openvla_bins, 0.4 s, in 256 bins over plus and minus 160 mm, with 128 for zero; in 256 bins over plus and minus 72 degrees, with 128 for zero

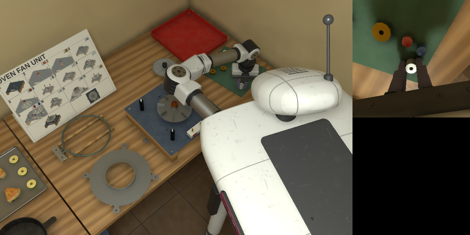R 294 -145 1661, 0 57 82, 100 5 -4, 19. Base. Camera 1311, 0 -56 -83

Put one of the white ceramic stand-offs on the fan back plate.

101 122 81 128 128 127 0 128 128 128
